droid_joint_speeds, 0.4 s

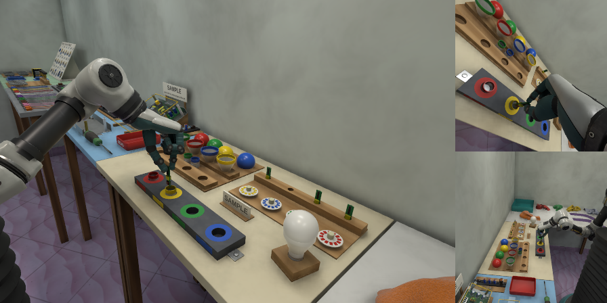R joints -2 13 122 -15 -88 18, 387 -359 93, -7 -25 -97, 92 -38 3, 0, tips 15 36 124, 16 55 126, 6 44 69, -10 41 62, -21 40 56. Torso joints 374. Base. Camera -51 -738 372, 82 42 -39, 48 -88 4

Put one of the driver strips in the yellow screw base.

[-0.04, 0.03, -0.02, 0.03, 0.09, 0.01, 1.00, 0.000, 0.000, 0.000, 0.000, 0.000, 0.000, 0.000, 0.000, 0.000, 0.000, 0.000, 0.000, 0.000, 0.000, 0.000, 0.000, 0.000, 0.000, 0.000]
